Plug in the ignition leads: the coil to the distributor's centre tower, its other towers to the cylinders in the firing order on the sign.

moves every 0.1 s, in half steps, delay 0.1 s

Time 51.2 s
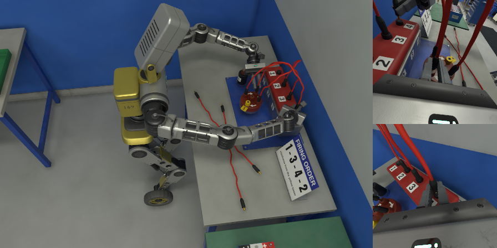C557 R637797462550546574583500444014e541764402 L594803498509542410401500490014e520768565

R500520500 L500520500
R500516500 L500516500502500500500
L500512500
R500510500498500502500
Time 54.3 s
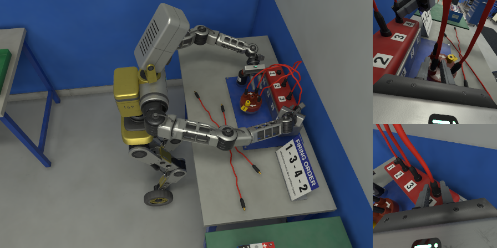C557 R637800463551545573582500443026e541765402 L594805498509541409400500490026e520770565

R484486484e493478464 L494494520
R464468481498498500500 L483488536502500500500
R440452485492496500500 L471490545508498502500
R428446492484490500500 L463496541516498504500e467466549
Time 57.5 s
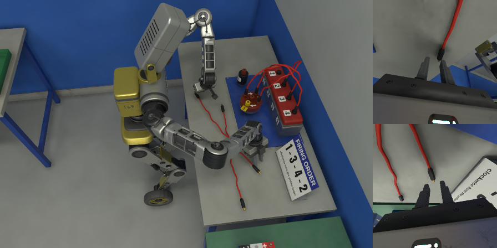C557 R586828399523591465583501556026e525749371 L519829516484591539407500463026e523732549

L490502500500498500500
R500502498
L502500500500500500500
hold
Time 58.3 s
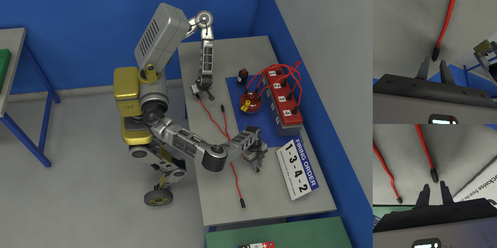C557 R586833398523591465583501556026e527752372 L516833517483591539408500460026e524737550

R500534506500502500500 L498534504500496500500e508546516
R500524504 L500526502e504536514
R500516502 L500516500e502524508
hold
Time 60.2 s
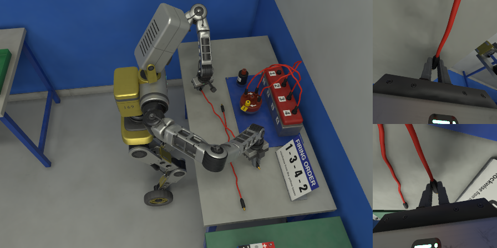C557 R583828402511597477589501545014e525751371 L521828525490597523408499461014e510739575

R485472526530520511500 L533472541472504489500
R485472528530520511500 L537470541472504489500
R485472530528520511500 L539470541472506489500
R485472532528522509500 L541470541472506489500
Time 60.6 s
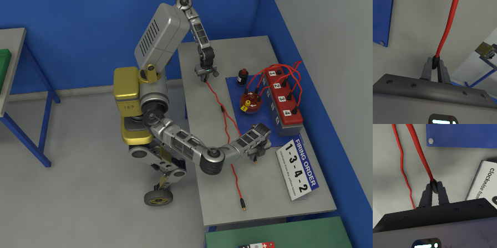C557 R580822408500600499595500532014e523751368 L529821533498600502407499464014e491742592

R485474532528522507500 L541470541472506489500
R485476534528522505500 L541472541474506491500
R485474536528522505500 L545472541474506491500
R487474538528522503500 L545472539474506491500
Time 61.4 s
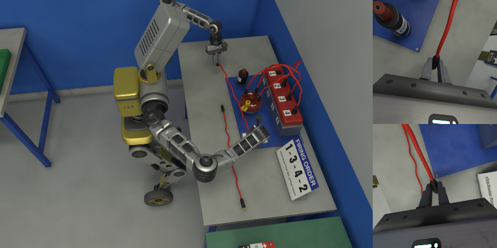C557 R574810426501591541600500498014e515752360 L548809550510591460404499473014e476750599

R491476566528522497500 L548476507474508491500
R496476572528522495500 L548476499472506491500
R498476576530522495500 L546478493470504493500
R502478580530522493500 L546480487472506495500e534504487
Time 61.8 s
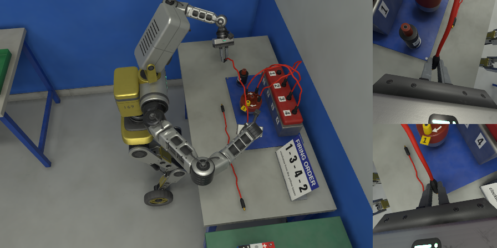C557 R573805441511580559598500481014e514754359 L558803551513580441402500478014e482752598

R506480582530522491500e512498510 L544482481472506493500e536504485
R510482586530520491500 L542484477470506493500
R514482584528520489500 L539484475470506495500
R516486578526518489500 L533486473474504497500
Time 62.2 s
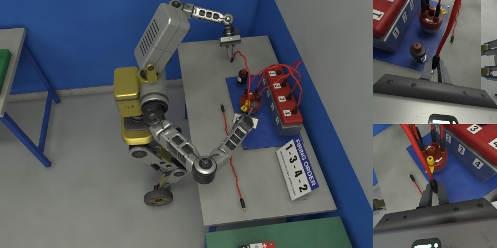C557 R574801459526565572594500466014e518753363 L568799547513564424401500483014e491754594

R515486570524516489500 L529490473476504497500
R515488566522514492500 L525492475478504496500
R517492564518512492500e531524531 L526494477482502496500
R521494560514512494500 L526496477484502496500
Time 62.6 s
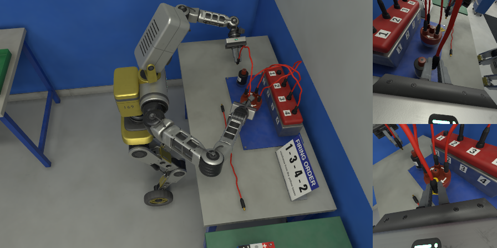C557 R578798474539550578590500456014e525754370 L574797541512549414401500486014e497758591

R525496555512514494500 L526498479486504498500
R535502557508516494500 L528504483
R541508555504514498500 L530510487498502500500
R535510539502510500500 L524512495
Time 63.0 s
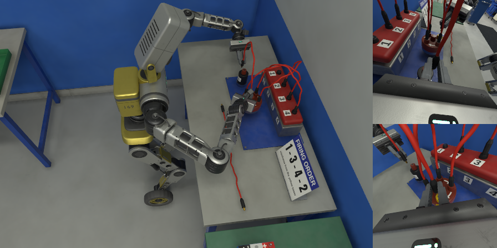C557 R584798487548542577585500447014e532768380 L580798537511542410401500488014e504761585

R524510519 L514512502
R512508506
hold
R500500500 L500500500
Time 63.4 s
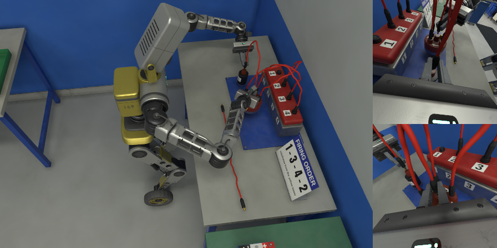C557 R589800491551542575583501444014e533770384 L583799537510542410401500488014e506762583

hold
hold
R500504500 L500504500
R500510498 L500510498
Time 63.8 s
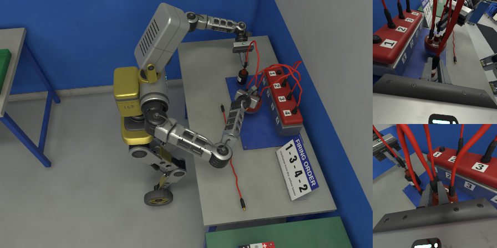C557 R589800491551542575583500444014e533770384 L583800537510542410401500488014e506762583

R500512498e500502500 L500512498
R500514500e500502500 L500514500
R500516500 L500518500
R498520500 L500522500
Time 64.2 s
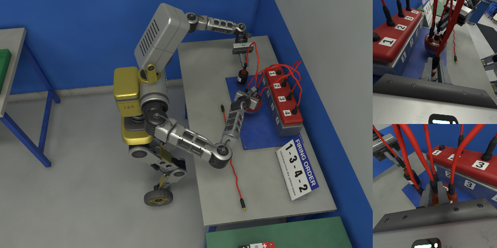C557 R588803491551542576583500444014e533771384 L583802537510542410401500488014e507764583

R500518498 L500516502
R500514498 L500510502
hold
hold
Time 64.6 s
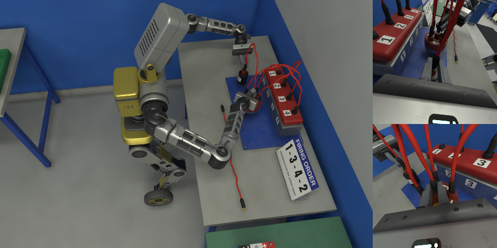C557 R588804491551541576583500444014e533773384 L583803537511541410401500488014e507765583

R500522498494500504500 L500522502504500502500
R500534498492500504500 L500532502508500502500
R500542498492500506500 L500538504510500502500
R500548498490502508500 L500540504510500504500
R500550498 L500546504512500504500
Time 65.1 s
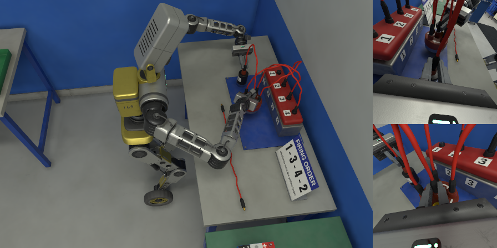C557 R588806491551541576583499445014e533773384 L583805536511542410401501488014e508765582

R500554498488502510500 L500552504
R500556498 L500552504514502506500
R500552498 L500550504512502506500
R500536498494500508500 L500534502506500506500
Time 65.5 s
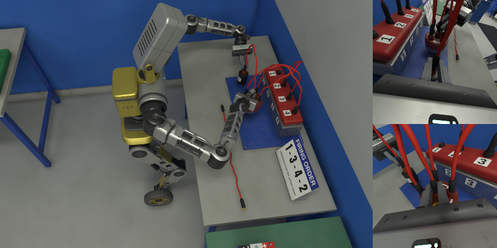C557 R588806491551541575583499444014e533774385 L583805537511542410401502489014e508766582

R500518498498500504500 L500520502502500506500
R500514498498500504500 L500516502502500504500
hold
hold
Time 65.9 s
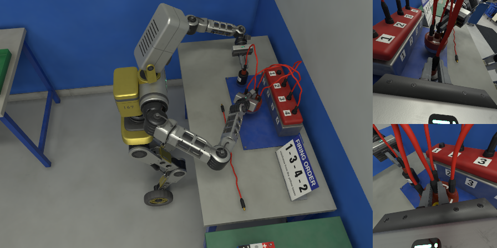C557 R588806491551540576583500445014e533775384 L583805537511540409401501488014e507766582

L500522502508500502500
L500528502512500504500
L500538502514500504500e508494496
L500550504514500504500
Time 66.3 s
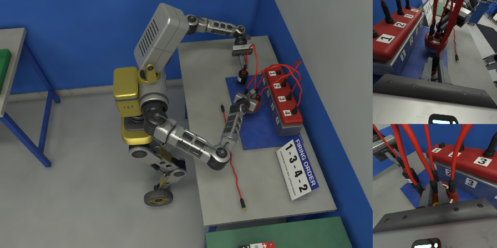C557 R588806491551540576583500444014e533775384 L583805537511542410401501489014e508765582

L500558504516500504500
R500514500 L500564504
hold
L500560504
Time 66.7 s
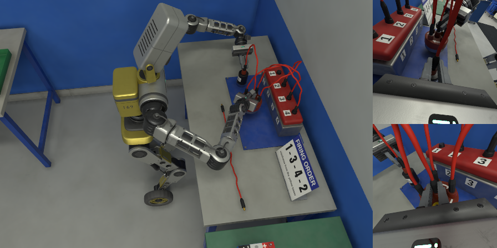C557 R588806491551540576583499444014e533775384 L583805537511542410401502489014e508765582

L500540502508500504500
L500520502502500504500
L500514500502500504500
L500514500502500502500
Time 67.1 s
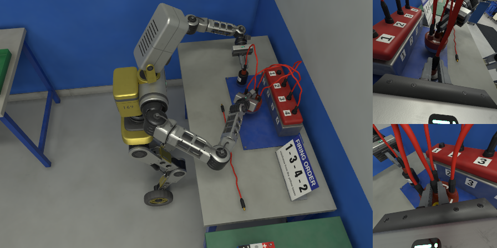C557 R588806491551540576583500444014e532775384 L583805537510541410401501489014e508765582

hold
hold
R500504500498500502500 L500504500
R500496500500500500500 L500496500500500500500
R500494500e502490500
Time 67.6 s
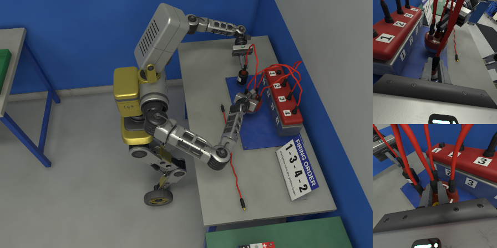C557 R588806491551540576583500445014e532775383 L583805537510542410401500489014e507765582

hold
hold
R500494500502500498512 L500496500500500500512
hold
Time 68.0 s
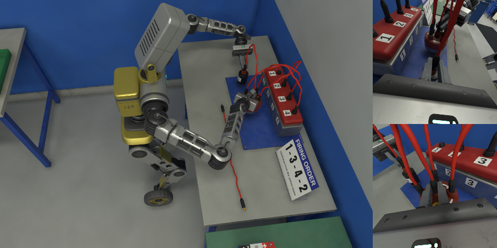C557 R589805491551540576583500445023e533774384 L583805537510542410401500489025e507765582

R500498500500500500500
L500504502
R498504498 L500502504
R492498484 L496494516
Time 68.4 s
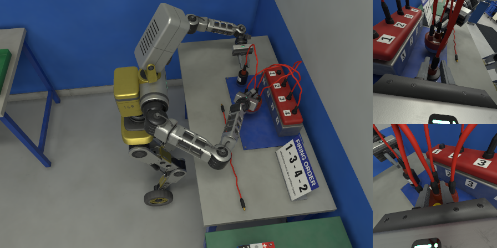C557 R588805491551540576583500445026e533773383 L583804537510542410401500489026e507765582

R483490466 L493488530
R475490439496498500500 L483488540504500500500
R468496415490496502500 L473492541510500500500
R470506411478492504500e467412441 L471500531520500502500
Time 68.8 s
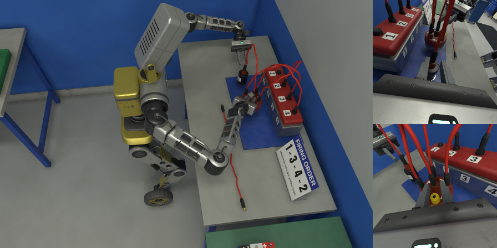C557 R583803479550543575584498446026e526768372 L579802545510545411401501489026e503763586

R476514416468488507500e475392467 L472510517530500503500e474464523
R484516418466488509500e476400479 L474516505534500503500
R484518418464488509500 L474516497534500503500
R486522418464488509500 L474520489534502505500
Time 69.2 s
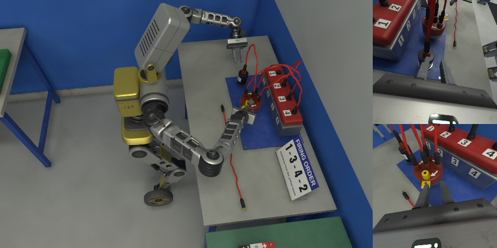C557 R579806461541563566588491454026e521749366 L573805546509565424401501489026e498755590

R486524418464486509500 L476520485534502505500
R484524414464486509500 L476522481536500505500
R484522412464486507500 L473522477534500503500
R486522410464486507500e478494482 L471524471534500503500
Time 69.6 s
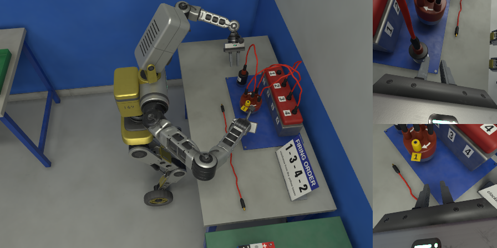C557 R575811442531580551593485467026e514747360 L568809542506582444401501490026e496750591

R488526408464488509500e480492484 L473524467534500503500
R488526406466488509500e482492488 L475524463534500503500
R488524406466488507500e482504486 L475524461534500505500
R490522404464488507500e482514484 L475524457534500505500
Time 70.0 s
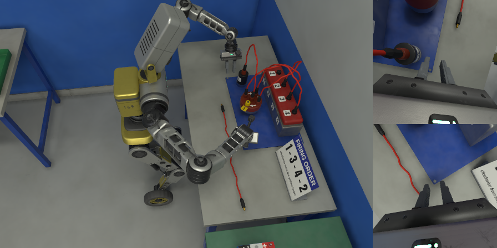C557 R573816422522593531597484480026e510747357 L562815534504594467401501490026e500742587

R488524404464488509500 L477524452534500503500e541478459
R488524404464488509500 L479524450534500503500
R488522406464488507500e488512490 L481522448534500503500
R490520406464488507500 L481522446534500503500
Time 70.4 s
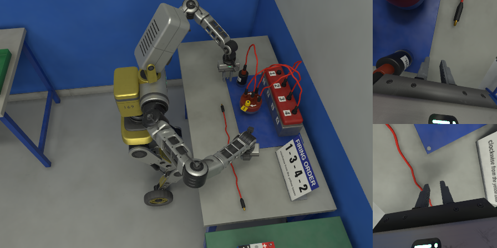C557 R570821401514599507599486493026e506749354 L558820524502600493400501490026e510737575

R490520406466488507500 L481522446534500505500
R488518410466488507500e490516492 L483520446534500505500
R488516412464488509500 L487518446532500503500
R490516412464488509500 L487518444532500503500
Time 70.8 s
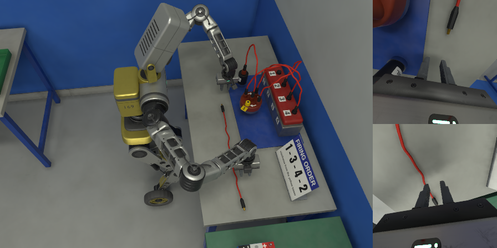C557 R567825381509598482600492505026e504752353 L554824512499598518400500491026e521734555

R490514414466488507500 L489518444534500503500
R488516410470488507500e482518488 L491518436530500503500
R488516410474490505500 L491518430524500503500
R491512430484494502500 L493516442514500502500
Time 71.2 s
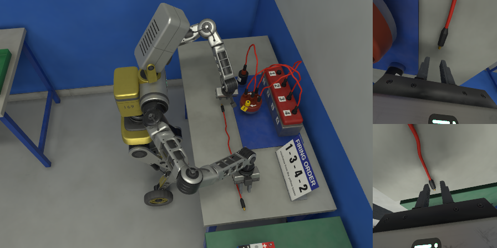C557 R565828361507592461599499515026e501755351 L552828498496591540400500491026e528738531

R495508456 L497510462
R498504480498500500500 L500506482500500500500
hold
hold
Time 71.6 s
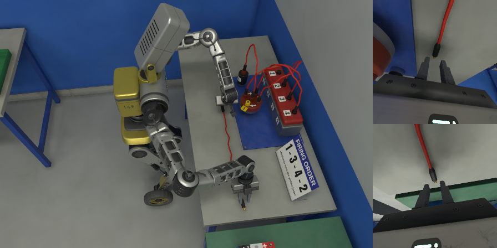C557 R564830355507591458599500516026e498756350 L551830493496590542400500490026e529741525

hold
hold
R500512500 L500512500
R500526500 L500526498
R498536500 L502536498500498500500
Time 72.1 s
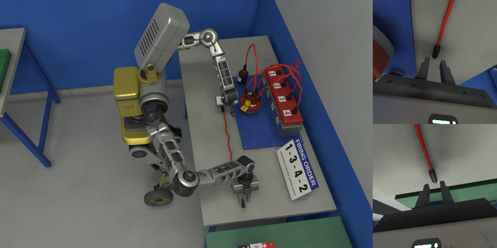C557 R564832355507591458599500516026e499756350 L551832493496591542400500491026e529742524

R498536500 L502536500e506534504
R500530502 L500530500e506534506
R500520502 L500520500
R500510500 L500510500
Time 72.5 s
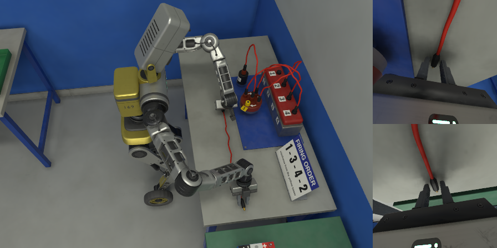C557 R564839355507591458599500516026e501758351 L551839493495591542401500489026e530749524

hold
hold
R500500500500502500474 L500500500500500500474
hold
hold
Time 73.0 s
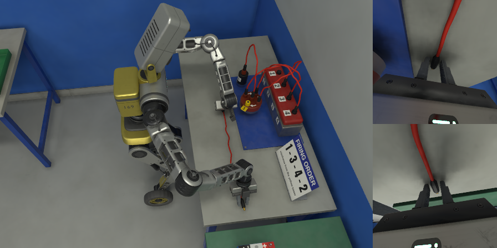C557 R564839355506591458599500515014e501758351 L551839493496591542401500490014e530749524

hold
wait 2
R502486500 L500486502
R502470504 L498466504
R500446514504500502500 L496440512496498500500
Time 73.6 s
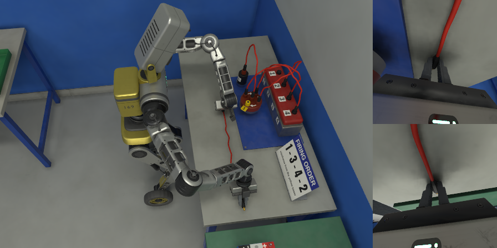C557 R564837355506591458599500515014e501757350 L551837493496591542401500490014e530746526

R503428524508500502500 L494418522490496500500
R505420536516502504500 L491408534482494498500
R505422548526502505500 L489410542476494497500
R507426556532502505500 L493414550470496497500
